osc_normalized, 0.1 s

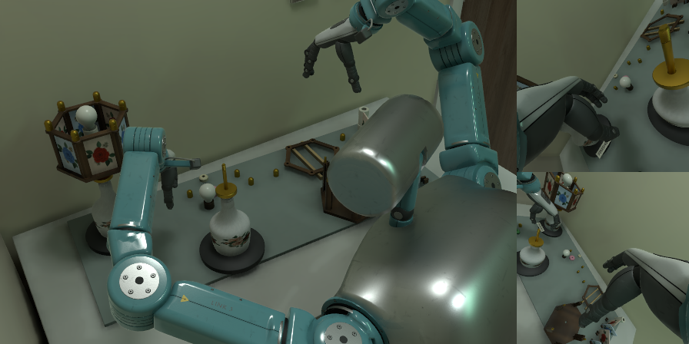R 458 -189 383, 0 0 -100, 100 0 0, 96, tips 15 -12 123, 21 106 124, 4 106 125. L 667 102 174, 0 0 -100, -72 70 0, 54, tips 15 -13 124, 23 -81 126, 6 -82 125. Base. Camera -103 674 927, 53 -59 -60, -77 -64 -5

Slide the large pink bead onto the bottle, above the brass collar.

[0.000, 0.000, 0.000, 0.000, 0.000, 0.000, -1.00, 0.000, 0.000, 0.000, 0.000, 0.000, 0.000, 0.000, 0.000, 0.000, 0.000, 0.000, 0.000, 0.000, 0.000, 0.000, -0.13, 0.000, 0.000, 0.000, 0.000, 0.000, 0.000, 0.000, 0.000, 0.000, 0.000, 0.000, 0.030]
